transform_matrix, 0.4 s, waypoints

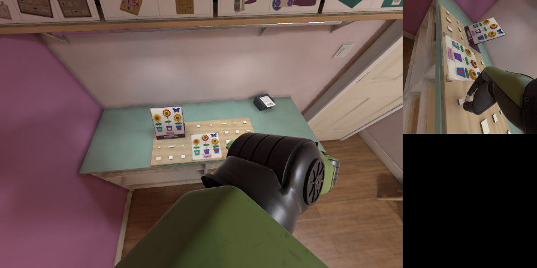R 222 -471 49, 9 -27 -96, 99 15 4, 7, tips 15 30 124, 15 62 125, 7 44 68, -10 41 60. Base. Head -46 57. Camera 98 -51 867, 37 -39 -84, -72 -69 0
matrix: -0.134 0.987 0.085 0.222 0.950 0.152 -0.272 -0.471 -0.281 0.045 -0.959 0.049; gripper: 0.007; thumb: 0.015 0.030 0.124; index: 0.015 0.062 0.125; middle: 0.007 0.044 0.068; ring: -0.010 0.041 0.060
base: 0.000 0.000 0.000
head: -0.807 1.003

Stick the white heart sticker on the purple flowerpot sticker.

matrix: -0.155 0.982 0.104 0.239 0.943 0.178 -0.282 -0.457 -0.295 0.054 -0.954 0.053; gripper: 0.000; thumb: 0.014 0.034 0.123; index: 0.016 0.058 0.124
